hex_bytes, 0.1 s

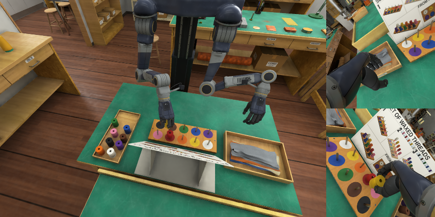R 32 695 478, -2 100 0, 24 1 -97, 30, tips 15 23 125, 24 68 126, 6 69 125, -10 42 56, -22 42 51. L 470 684 506, -12 99 2, 22 0 98, 47, tips 15 -16 124, 21 -78 125, 4 -78 125, -13 -78 122, -28 -80 109. Base. Camera 836, 0 77 64, 100 0 0

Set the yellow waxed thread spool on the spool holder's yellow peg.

8B88827FD7F67FD7E8D5D800800800800800800800800800800800800800800800800800800800800800849800800800800800800800800800800800800800800800800800800
